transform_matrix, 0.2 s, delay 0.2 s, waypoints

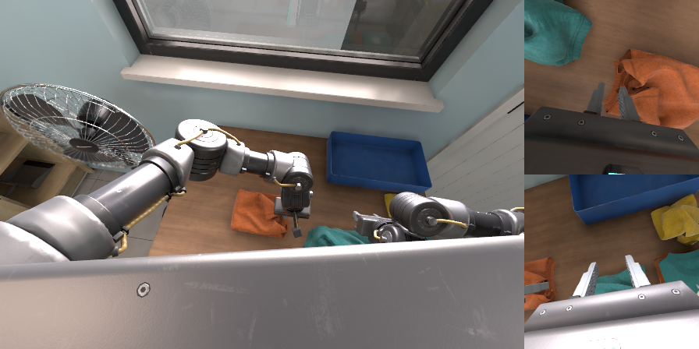R 299 -340 151, 56 -13 -82, -21 -98 1, 49. L 339 -117 64, 2 -6 -100, 20 98 -6, 25. Base. Camera 115 -4 799, 48 -3 -88, -6 -100 0
right matrix: 0.799 -0.214 0.562 0.299 -0.172 -0.977 -0.128 -0.340 0.576 0.005 -0.817 0.151; gripper: 0.049
left matrix: -0.979 0.204 0.017 0.339 0.203 0.977 -0.063 -0.117 -0.030 -0.058 -0.998 0.064; gripper: 0.025
base: 0.000 0.000 0.000

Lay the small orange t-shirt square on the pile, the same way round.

right matrix: 0.799 -0.214 0.562 0.299 -0.172 -0.977 -0.128 -0.340 0.576 0.006 -0.817 0.151
left matrix: -0.978 0.205 0.033 0.341 0.201 0.975 -0.098 -0.119 -0.052 -0.090 -0.995 0.076
base: 0.000 0.000 0.001
